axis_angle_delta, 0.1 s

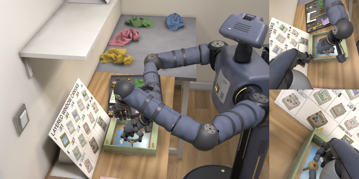R 546 36 54, 0 0 -100, 96 -27 0, 9, tips 17 29 106, 18 62 108, 6 44 67, -10 41 59, -21 40 54. L 561 187 311, -17 20 -97, -19 95 23, 96, tips 15 12 123, 21 -106 124, 4 -106 125, -13 -107 122, -28 -104 102. Base. Camera 653 1139 1165, -9 -81 -59, -99 13 -2

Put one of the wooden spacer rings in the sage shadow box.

right position: 0.0 -0.1 -0.3; gripper: 0.6; thumb: 0.0 0.1 -0.1; index: 0.1 -0.4 -0.2; middle: 0.0 0.0 0.0; ring: 0.0 0.0 0.0; little: 0.0 0.0 0.0
left position: 0.0 0.0 0.0; rotation: 0.41 -0.37 0.83 0.1
base: 0.0 0.0 0.0
